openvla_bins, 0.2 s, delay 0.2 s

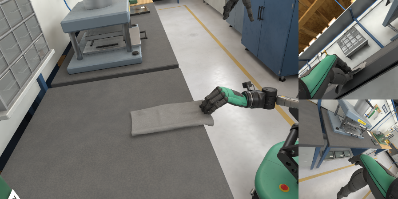R 385 -355 1006, 14 82 56, -75 -28 60, 96, tips 15 -12 123, 21 106 124, 4 106 125, -13 107 122, -28 104 102. L 198 28 832, -78 55 29, 62 63 47, 0, tips 15 -40 125, 21 -52 126, 3 -50 125, -12 -47 121, -28 -49 110. Camera 706, -14 -82 -56

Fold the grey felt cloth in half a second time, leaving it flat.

128 128 128 128 128 128 255 128 128 128 128 128 128 128 128 128 128 128 128 128 128 128 119 113 116 131 141 105 0 128 128 128 128 128 128 128 128 128 128 128 128 128 128 128
